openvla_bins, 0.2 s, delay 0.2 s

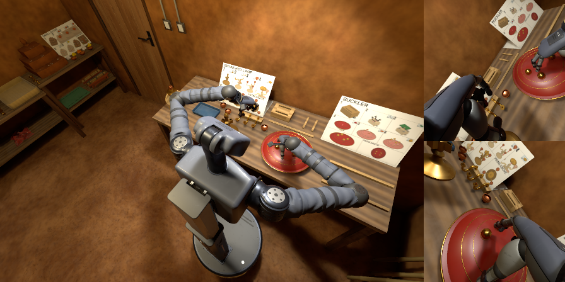R 405 46 1184, 12 59 80, 7 -81 58, 96, tips 15 -12 123, 24 105 124, 6 105 126, -10 40 66, -21 39 60. L 207 -154 1148, 12 59 80, -89 42 -17, 29, tips 16 -17 107, 17 -77 108, 6 -44 74, -10 -40 66, -21 -39 60. Base. Camera 1165, -12 -59 -80

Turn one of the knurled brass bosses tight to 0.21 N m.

128 125 132 125 115 111 181 128 130 127 128 123 127 128 122 127 128 128 128 128 128 128 128 128 128 128 128 128 77 128 128 128 128 128 128 128 128 128 128 128 128 128 128 128 128 128 128
